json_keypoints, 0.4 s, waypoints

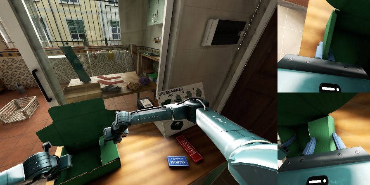R 484 -22 85, 30 32 -90, 12 -95 -29, 56. L 474 210 27, 41 1 -91, 2 -100 0, 9. Base. Camera 113 -34 583, 81 -32 -50, -37 -93 0
{"right": {"points": [448.4, -59.7, 193.1, 479.7, 14.4, 96.2, 489.2, -57.8, 74.0]}, "left": {"points": [423.9, 208.7, 136.3, 474.0, 195.1, 27.1, 473.3, 224.2, 27.0]}, "base": [0.0, 0.0, 0.000]}

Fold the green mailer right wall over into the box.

{"right": {"points": [434.1, -26.4, 157.8, 480.6, 3.2, 48.5, 482.9, -45.4, 47.1]}, "left": {"points": [422.7, 207.3, 135.5, 474.9, 194.3, 27.5, 474.4, 220.6, 27.2]}, "base": [-0.1, 0.1, 0.000]}
